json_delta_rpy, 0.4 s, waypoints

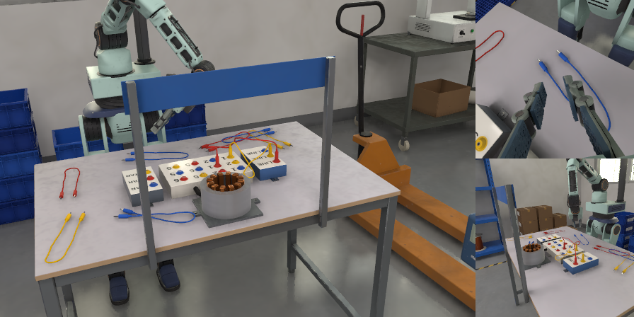R 338 93 942, -44 -51 -74, -77 64 2, 30. Base. Camera 1983 -203 1546, -86 31 -41, 35 94 -3

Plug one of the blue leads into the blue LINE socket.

{"arm": {"position": {"x": -43.7, "y": -66.6, "z": -80.3}, "rotation": {"roll": -9.6, "pitch": 7.7, "yaw": 9.4}}, "base": {"forward": -0.1, "left": 0.0, "turn_left": 0.0}}
